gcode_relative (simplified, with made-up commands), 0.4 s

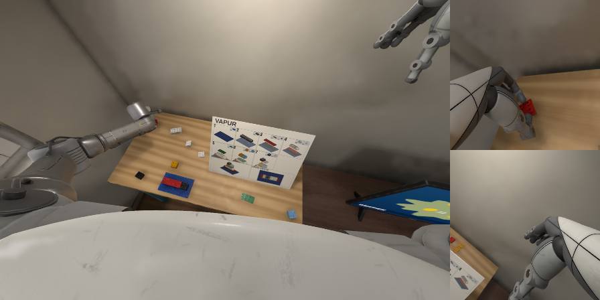R 510 -319 574, -1 -1 -100, 100 0 -1, 104, tips 9 -10 133, 25 112 135, 7 113 135, -11 113 131. L 707 498 25, 0 0 -100, -86 -51 0, 13, tips 16 -30 122, 18 -71 123, 7 -47 72, -11 -45 64. Base. Head 6 60. Camera 152 7 764, 47 5 -88, 10 -100 0

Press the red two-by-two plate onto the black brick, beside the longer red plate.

T2 G91 G1 X-52.9 Y-39.1 Z32.4 A-0.4 B-0.6 C-5.3 S0.0
T2 M100 (thumb) 1.0 -3.0 -0.8
T2 M100 (index) 0.2 3.5 -1.3
T2 M100 (middle) 0.0 -1.2 -2.9
T2 M100 (ring) 0.0 -0.2 -1.9
